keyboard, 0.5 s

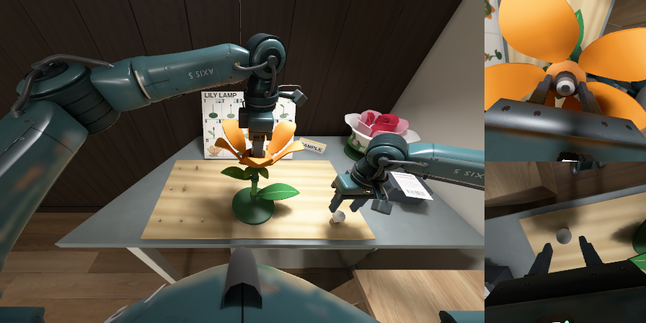R 296 416 261, 0 100 0, -100 0 -3, 52. L 37 260 325, 0 100 0, -2 0 -100, 51. Base. Head 0 42. Camera 513, 0 67 74, 100 0 0

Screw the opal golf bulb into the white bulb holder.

L> d1 s2 q61
